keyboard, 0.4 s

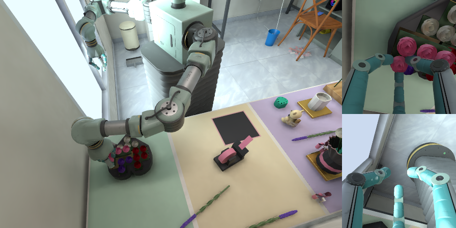R -467 642 899, 0 100 0, 99 0 16, 34, tips 0 -25 147, 22 13 146, -22 12 146. L -306 693 308, 0 100 0, 45 0 89, 24, tips 0 21 146, 17 -10 146, -17 -10 146. Base. Camera 791, -5 78 62, 100 6 0

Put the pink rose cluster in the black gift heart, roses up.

L> f9 x15
